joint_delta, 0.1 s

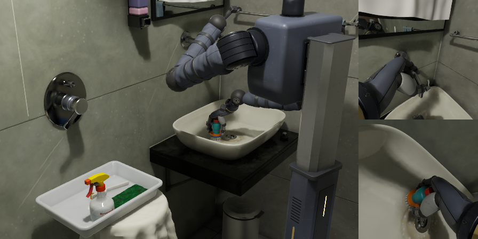R joints 15 15 -32 82 11 -51 16, 542 -114 776, 0 0 -100, 96 28 0, 50, tips 15 15 124, 22 81 126, 4 80 125, -13 75 122, -27 78 109. L joints 59 6 -53 103 20 -74 80, 574 -138 1213, 22 -64 -74, -97 -3 -26, 20, tips 15 -23 124, 16 -72 126, 6 -43 74, -10 -40 66, -22 -39 59. Torso joints 811. Base. Camera -911 1148 1622, 75 -54 -38, -58 -81 0

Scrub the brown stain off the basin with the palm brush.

R500500500500500500500485t501523496i499484498m500490498r500497500l500497500 L500500500500500500500499t500500500i500500500m500500500r500500500l501500500
